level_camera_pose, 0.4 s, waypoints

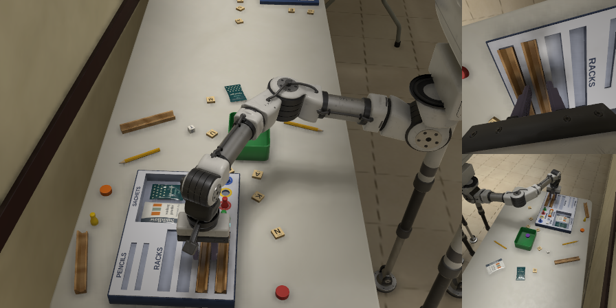R -54 997 721, 0 100 0, -100 0 5, 31. Base. Camera 1056, 0 69 73, 100 -1 0
R486749430500600500400500505031 B500500500

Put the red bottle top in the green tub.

R505742423500600500400500505043
